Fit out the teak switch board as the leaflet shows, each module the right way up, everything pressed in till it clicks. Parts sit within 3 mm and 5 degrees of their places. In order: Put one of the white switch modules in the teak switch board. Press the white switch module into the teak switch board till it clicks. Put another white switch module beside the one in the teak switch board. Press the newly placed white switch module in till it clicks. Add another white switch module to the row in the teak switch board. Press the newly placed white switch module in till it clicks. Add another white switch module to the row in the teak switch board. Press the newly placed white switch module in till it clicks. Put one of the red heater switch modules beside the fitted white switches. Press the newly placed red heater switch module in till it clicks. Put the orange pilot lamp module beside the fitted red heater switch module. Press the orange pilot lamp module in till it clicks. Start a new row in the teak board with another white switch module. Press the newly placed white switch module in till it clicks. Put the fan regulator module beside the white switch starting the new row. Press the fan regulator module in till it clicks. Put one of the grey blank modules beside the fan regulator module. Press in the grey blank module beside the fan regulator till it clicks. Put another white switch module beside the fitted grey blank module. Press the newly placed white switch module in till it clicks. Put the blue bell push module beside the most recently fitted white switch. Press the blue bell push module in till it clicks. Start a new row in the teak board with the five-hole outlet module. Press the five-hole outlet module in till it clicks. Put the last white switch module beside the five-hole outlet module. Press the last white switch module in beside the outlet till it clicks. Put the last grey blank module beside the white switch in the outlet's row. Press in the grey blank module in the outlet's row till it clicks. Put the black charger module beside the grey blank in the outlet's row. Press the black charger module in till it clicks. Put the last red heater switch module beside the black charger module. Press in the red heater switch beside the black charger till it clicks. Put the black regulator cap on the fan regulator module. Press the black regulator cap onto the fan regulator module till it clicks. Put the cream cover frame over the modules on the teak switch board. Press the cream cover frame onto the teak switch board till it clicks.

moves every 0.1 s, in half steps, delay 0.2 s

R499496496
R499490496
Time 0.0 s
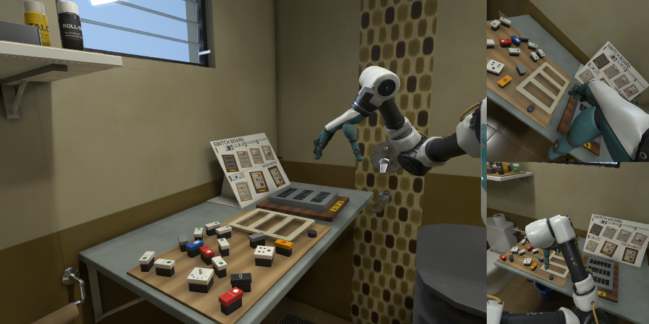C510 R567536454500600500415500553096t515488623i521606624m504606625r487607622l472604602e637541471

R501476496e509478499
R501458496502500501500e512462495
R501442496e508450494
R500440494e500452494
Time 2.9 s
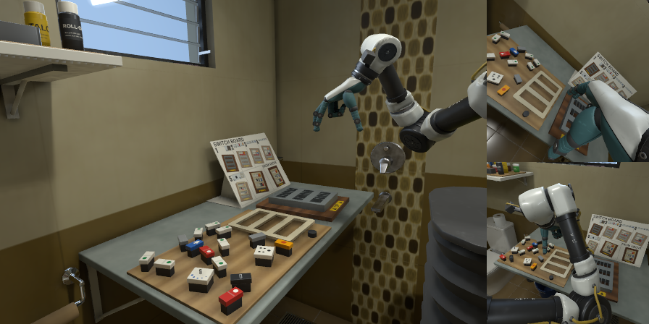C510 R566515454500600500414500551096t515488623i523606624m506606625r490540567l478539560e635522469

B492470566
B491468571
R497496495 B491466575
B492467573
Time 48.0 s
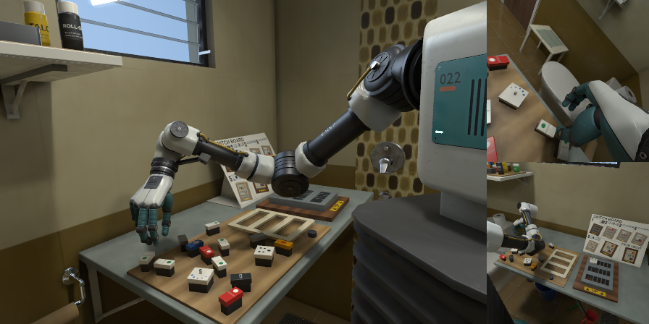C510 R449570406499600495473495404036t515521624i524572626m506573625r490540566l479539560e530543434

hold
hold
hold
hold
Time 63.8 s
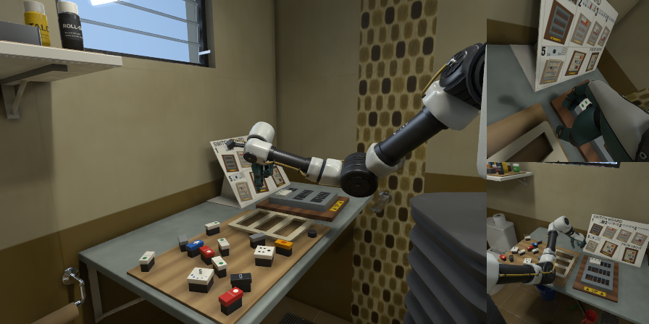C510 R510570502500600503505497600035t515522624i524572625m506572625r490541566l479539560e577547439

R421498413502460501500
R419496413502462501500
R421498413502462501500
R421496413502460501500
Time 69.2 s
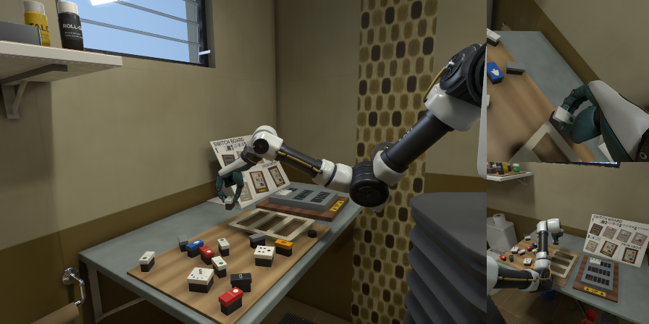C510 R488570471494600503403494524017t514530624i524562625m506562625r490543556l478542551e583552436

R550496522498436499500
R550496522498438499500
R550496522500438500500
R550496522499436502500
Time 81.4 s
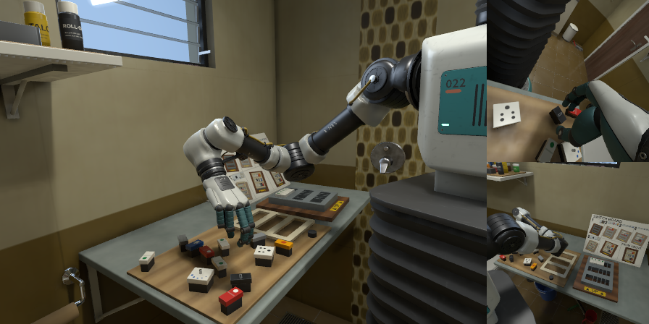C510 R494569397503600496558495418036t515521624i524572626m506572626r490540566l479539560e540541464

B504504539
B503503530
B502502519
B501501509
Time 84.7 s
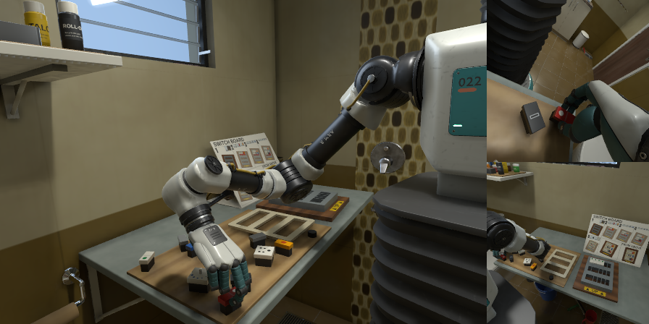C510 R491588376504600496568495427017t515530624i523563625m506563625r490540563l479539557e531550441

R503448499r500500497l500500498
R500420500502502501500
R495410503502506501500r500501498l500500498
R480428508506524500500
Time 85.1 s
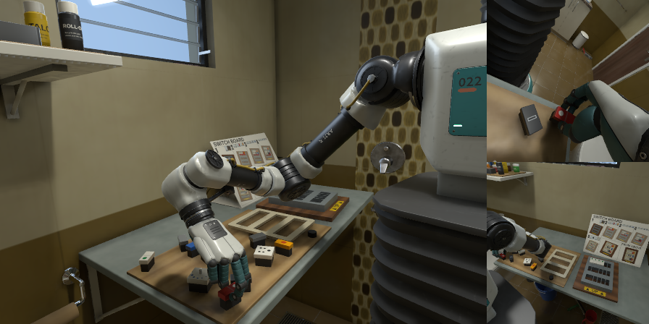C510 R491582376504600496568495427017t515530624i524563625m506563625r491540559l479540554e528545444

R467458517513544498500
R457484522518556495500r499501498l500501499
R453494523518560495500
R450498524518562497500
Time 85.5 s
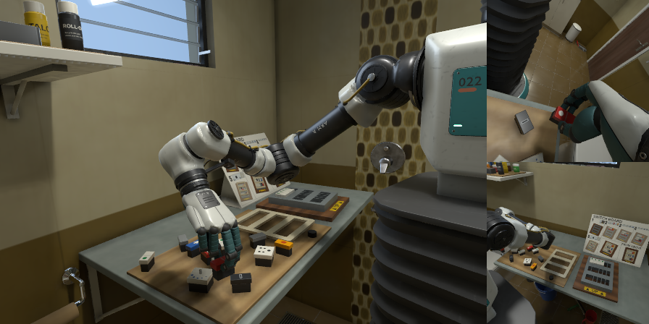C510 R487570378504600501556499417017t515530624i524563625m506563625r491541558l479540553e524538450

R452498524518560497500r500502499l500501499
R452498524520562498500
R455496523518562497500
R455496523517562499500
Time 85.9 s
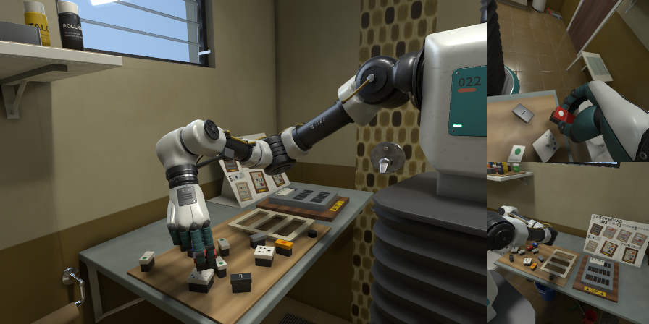C510 R476570384511599512512511401017t515530624i524563625m506563625r490542556l478541551e524532454

R458498526515562499500
R460498525515562501500
R462498526513562500500
R463496524512564502500
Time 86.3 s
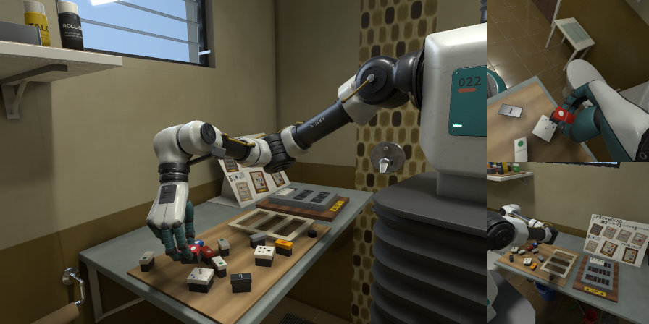C510 R468570389518597517475521405017t515530624i524563625m506563625r490543556l478542551e523532455

R462496526512564502500
R464498526512562502500
R464498526512562502500
R466498527512562502500
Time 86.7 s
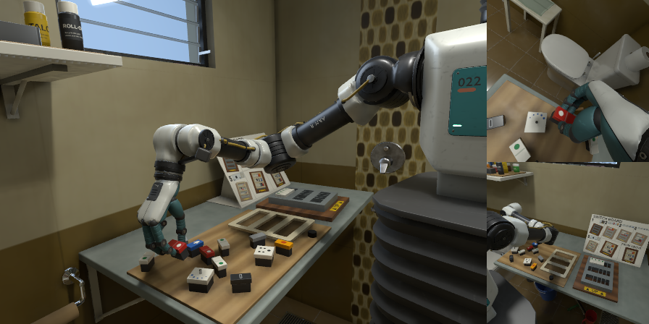C510 R460570394525596515438528427017t515530624i524563625m506563625r490543556l478541551e524533454

R467496525511564504500
R469496526511564506500
R468496527510562508500
R470496528510562508500
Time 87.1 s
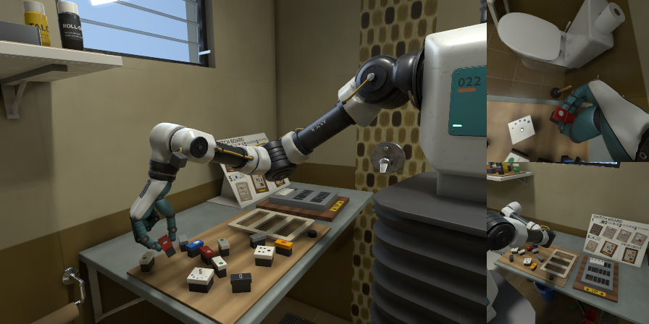C510 R453570399529595510413531463017t515530624i524563625m506563625r490543556l478542551e523537449

R470496528510564508500
R472496527510564508500
R472498527511562510500
R472498527511562510500
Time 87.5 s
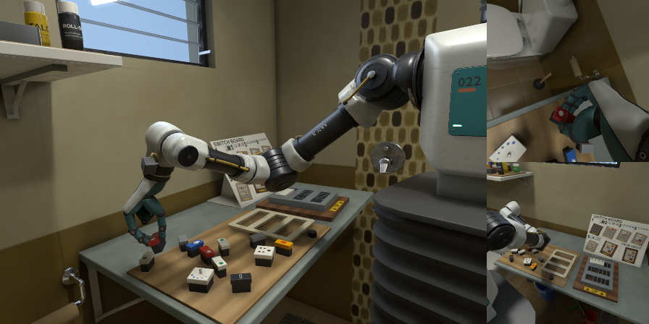C510 R445570406528596503404527511017t515530624i524563625m506563625r490543556l478542551e522543438

R474496529511562512500
R476496530510562516500
R476496528511560518500
R476496528513560519500
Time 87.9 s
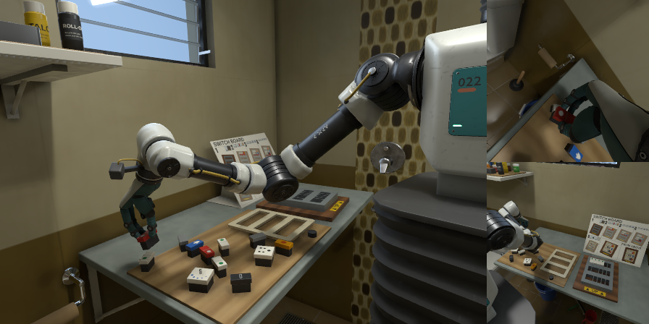C510 R440570410522598499415520548017t515530624i524563625m506563625r490543556l478542551e520545430

R478496529513560519500
R478496529513560519500
R479496527511558518500
R482496522510548516500
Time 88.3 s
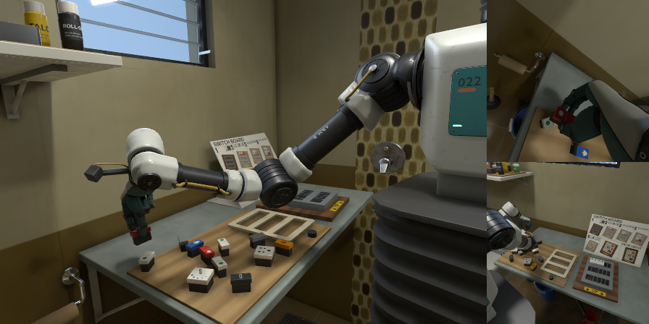C510 R434570416509600499440506580017t515530624i524563625m506563625r490543556l478542551e518545421

R489496515507534511500
R496496507504518506500
hold
hold
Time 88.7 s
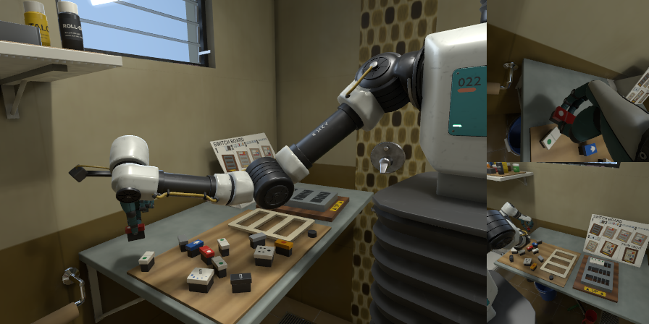C510 R429570421499600504470496595017t515530624i524563625m506563625r490543556l478542551e514542413

R504496501
hold
Rm500491497 B500500498
B498500491
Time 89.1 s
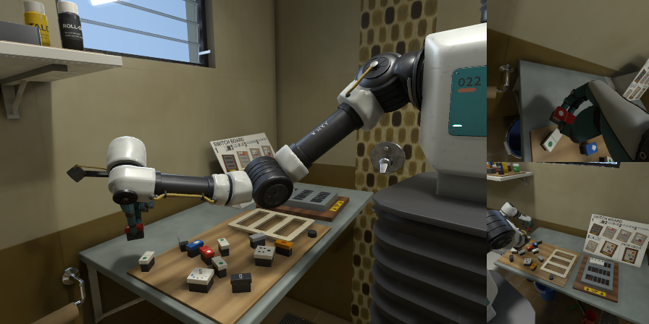C510 R429570422499600505473495596017t515530624i524563625m506563625r490543556l478542551e514542412

B495501479
B493502467
B491502457
B488502448
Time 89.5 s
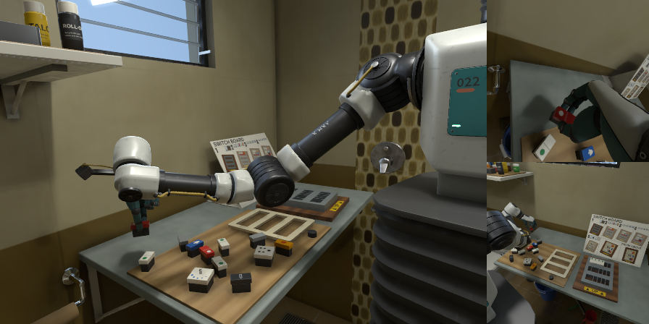C510 R432570429499600505477495597017t515530624i524563625m506563625r490543556l478541551e516542416

B486502439
B485503431
B484503425
B483504421
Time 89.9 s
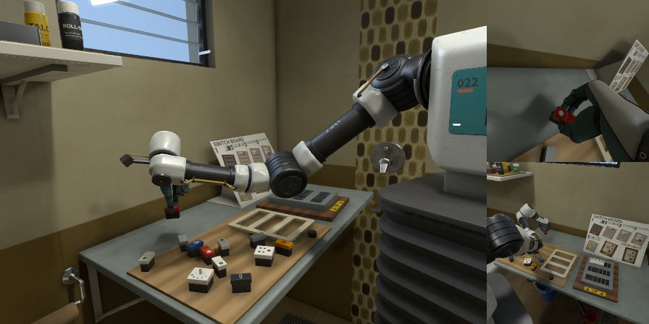C510 R451570464500600505495495600017t515530624i524563625m506563625r490543556l478542551e531542436

B483504419
B483504420
B483504421
B483504422
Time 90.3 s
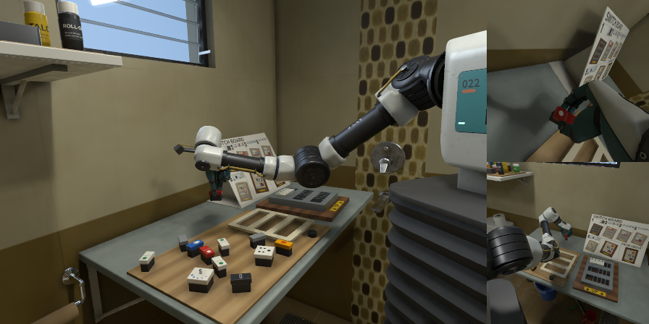C510 R483570502501600505518495598017t515530624i524563625m506563625r490543556l478542551e554542456

B484503427
B486503432
B487503441
B489502449
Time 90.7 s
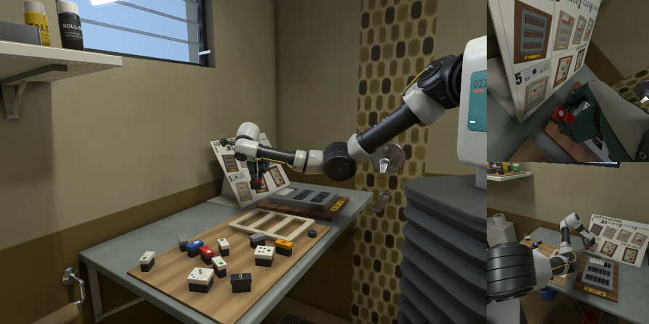C510 R515570527502600505537495593017t515530624i524563625m506563625r490543556l478542551e573542466

B491501459
B494501469
B496501481
hold
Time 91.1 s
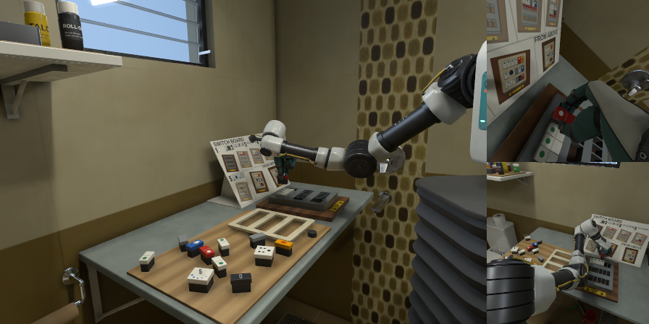C510 R543570541503600504551495586017t515530624i524563625m506563625r490543556l478541551e594542474

hold
hold
hold
hold
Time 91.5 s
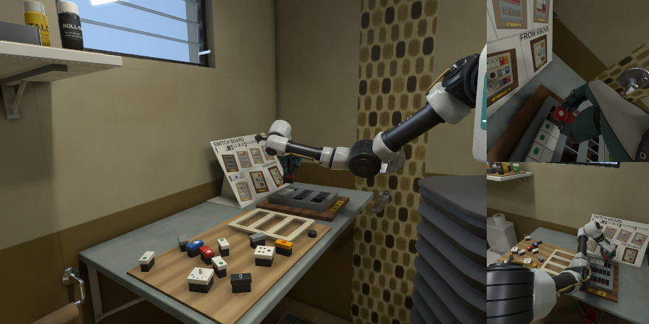C510 R545570542503600505552495585017t515530624i524563625m506563625r490543556l478541551e596542474

hold
R514514502500506500500
R523530507499512502500
R521536507499510502500
R510528503499506502500
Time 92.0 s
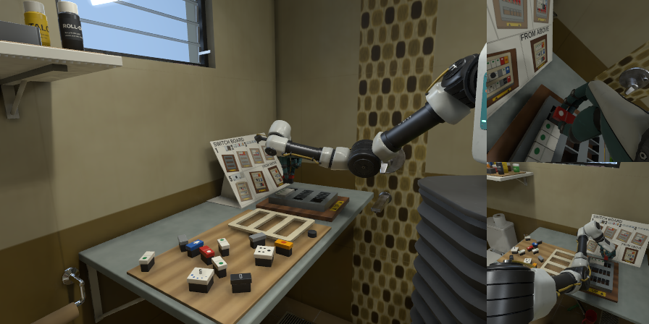C510 R546571543503600504553495585017t515530624i524563625m506563625r490543556l478541551e596542474

R503516499
hold
hold
R503496497
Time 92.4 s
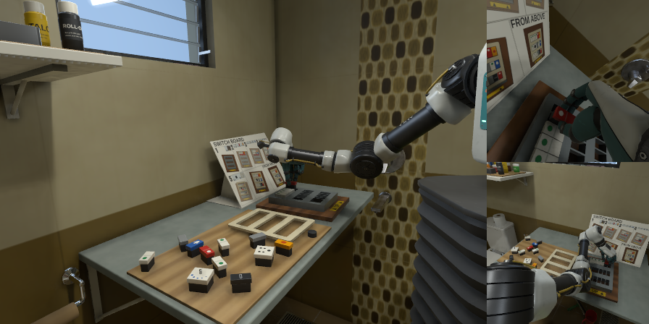C510 R548577544502600504557496582017t515530624i524563625m506563625r490543556l478541551e598543474

hold
hold
hold
R501498498503500499500
R501502498
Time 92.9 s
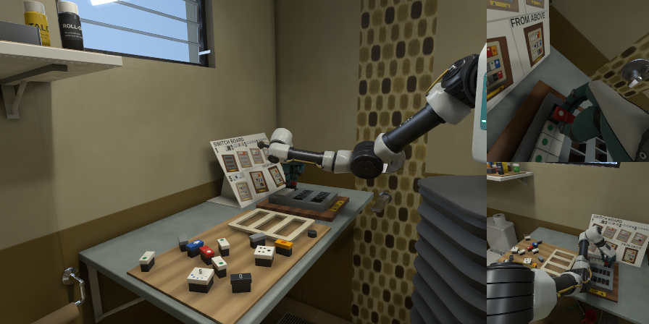C510 R548578544502600504557496582017t515530624i524563625m506563625r490543556l478541551e598543474

R501508496
R503510497
R503510497
hold
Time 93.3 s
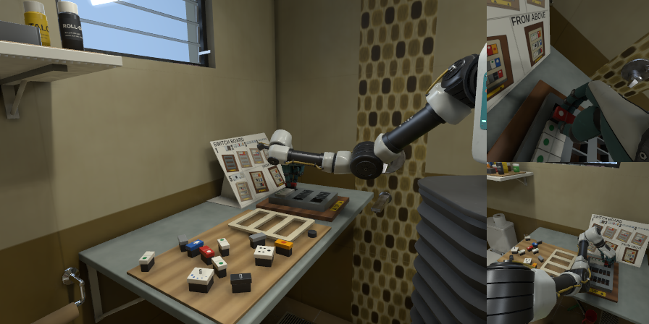C510 R548580544503600505557495582017t515530624i524563625m506563625r490543556l478541551e598544473

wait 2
R503496499t502510497i499494498m500495498
Rt500499500i500499500m500499500
Rt500498500i500502500m500502500
R501492496t500497500i500505500m500505500
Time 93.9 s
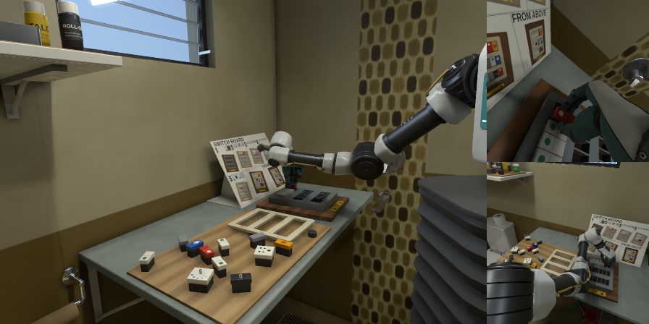C510 R548580544503600505557495582019t515529624i524563625m507563626r490543556l478541551e598544473

R501476496t500493500i500510500m500509500r500499502l500499501
R504460501t500493500i500508500r500497503l501497503
R512462514497500503500t500496500i500504500m500504500r500498506l501498505
R522480524492500504500r500499504
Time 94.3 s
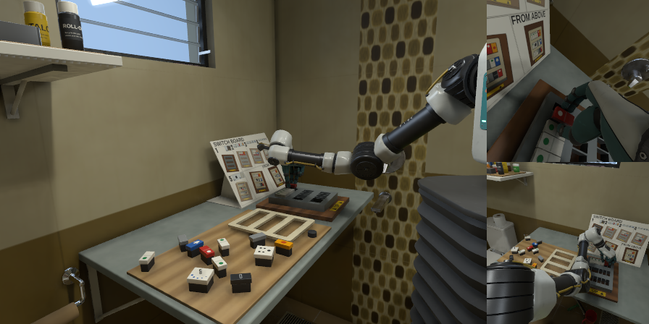C510 R548578544503600505557495582031t515524624i524570625m507570626r490542557l478541552e598544473

R522494524492500504500l500500502
R515502518495500503500r500500502l500500502
R506510506
R503518499r500500502
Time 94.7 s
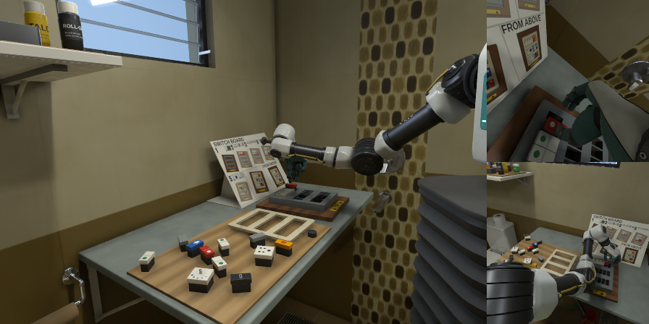C510 R552575549500600500557500582036t515521624i524572625m507572626r490540562l478539556e600541478

R501522496r500500502l501500502
R503526497t500501500r500500502
R503530497r500500502
R503530497500500500500l500500501
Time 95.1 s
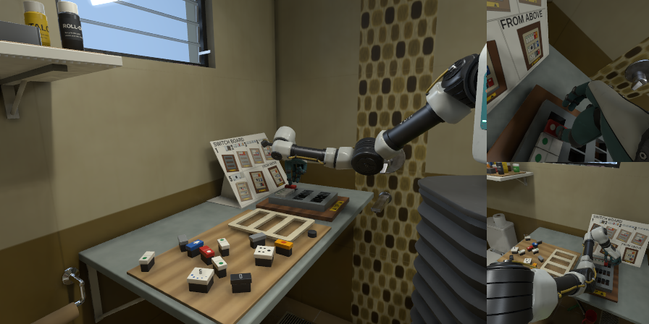C510 R551579549500600500557500582036t515521624i524572625m507572626r490540565l479539559e600541478

R505534497
R503530499t500501501
R503530497t501501501
hold
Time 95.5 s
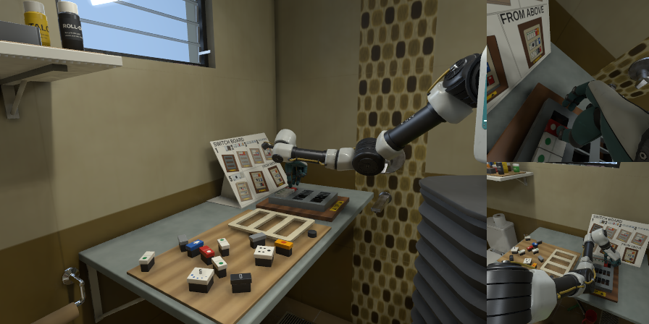C510 R551581549498600500557501582036t514521624i524572625m507572626r490540566l479539560e600541478

hold
R504506495t502502501
R502480492
R497446484504492495500t502502501
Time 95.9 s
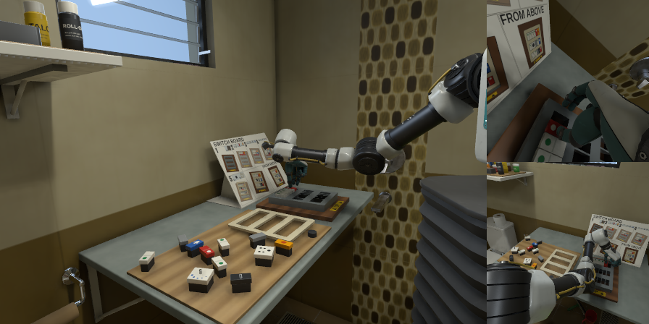C510 R551581549498600499557502582036t515521624i524572625m507572626r490540566l479539560e601541478

R489420469503482497500t500501500
R479436436503462499500t499499500
R468468412500446500500t499499499
R461494399500436500500
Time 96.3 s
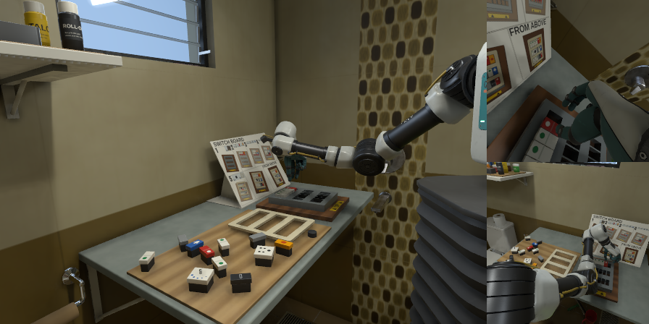C510 R550571546500600500550500587034t516523625i524572625m507572626r490540566l479539560e602542479

R457498400500434500500
R457500400500432500500
R457498398498434499500
R457496398498434499500
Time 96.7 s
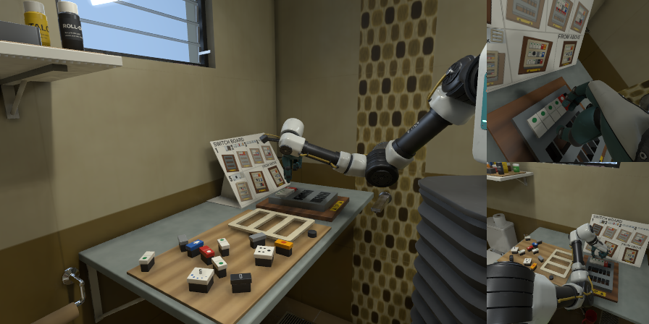C510 R542569526500600501509499600035t515522624i524572625m507572626r490540566l479539560e609550473

R457496398499434502500
R459498400499434502500
R460498403500436500500
R465496419500448500500
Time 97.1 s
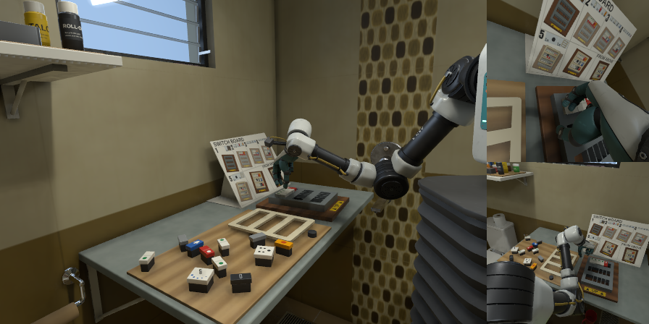C510 R533569506500600500464500593035t515522624i524572625m507572626r490540566l479539560e611557464

R475496439500462500500
R488496467497478501500
hold
R501496498
